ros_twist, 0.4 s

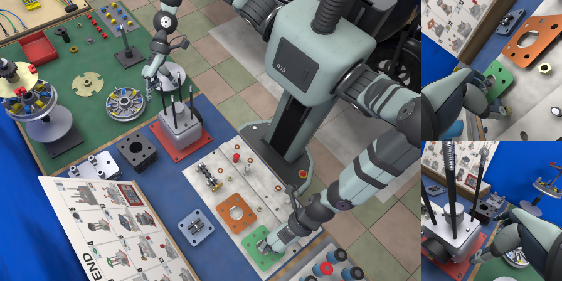R 463 -220 136, 1 50 -87, 100 -2 0, 61, tips 13 -10 103, 13 89 104, 5 37 62, -8 34 55. L 486 313 6, 1 0 -100, -100 6 -1, 21, tips 14 -16 90, 14 -62 92, 6 -37 62, -8 -34 55. Base. Camera 744 301 880, -34 -35 -88, -76 65 4

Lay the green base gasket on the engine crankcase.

right_twist: {linear: {x: 0.000, y: 0.000, z: 0.000}, angular: {x: 0.00, y: 0.00, z: 0.00}}
right_gripper: {position: 0.061}
right_thumb: {thumb_x: 0.000, thumb_y: 0.000, thumb_z: 0.000}
right_index: {index_x: 0.000, index_y: 0.000, index_z: 0.000}
right_middle: {middle_x: 0.000, middle_y: 0.000, middle_z: 0.000}
right_ring: {ring_x: 0.000, ring_y: 0.000, ring_z: 0.000}
left_twist: {linear: {x: -0.001, y: -0.001, z: -0.002}, angular: {x: 0.00, y: 0.01, z: 0.00}}
left_gripper: {position: 0.021}
left_thumb: {thumb_x: 0.000, thumb_y: 0.000, thumb_z: 0.000}
left_index: {index_x: 0.000, index_y: 0.000, index_z: 0.000}
left_middle: {middle_x: 0.000, middle_y: 0.000, middle_z: 0.000}
left_ring: {ring_x: 0.000, ring_y: 0.000, ring_z: 0.000}
cmd_vel: {linear: {x: 0.000, y: 0.000}, angular: {z: 0.000}}
